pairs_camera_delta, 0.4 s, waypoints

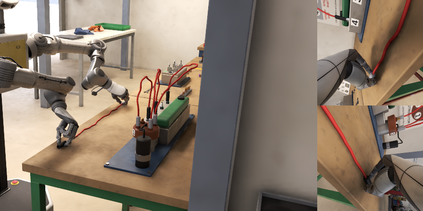R -404 157 1569, -24 92 -33, 95 15 -28, 7, tips 16 34 134, 17 67 136, 7 47 80, -11 44 71. L -207 -18 2148, 15 54 83, -95 -16 28, 5, tips 16 -36 135, 17 -68 136, 7 -47 80, -11 -44 71. Base. Camera 673, 6 -95 -31

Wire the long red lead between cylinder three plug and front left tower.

R: position x=+0 y=+0 z=+0 rotation rx=+0.1 ry=+0.0 rz=+0.1 grip=-7 thumb thumb_x=+2 thumb_y=+22 thumb_z=-8 index index_x=+4 index_y=-23 index_z=-9 middle middle_x=+0 middle_y=+0 middle_z=-3 ring ring_x=+0 ring_y=+0 ring_z=-2 | L: position x=+0 y=+1 z=+0 rotation rx=-0.1 ry=+0.0 rz=+0.0 grip=-5 thumb thumb_x=+5 thumb_y=-38 thumb_z=-19 index index_x=+7 index_y=+35 index_z=-17 middle middle_x=+0 middle_y=+0 middle_z=-4 ring ring_x=+0 ring_y=+0 ring_z=-3 | base forward=+0 left=+0 turn_left=+0.0
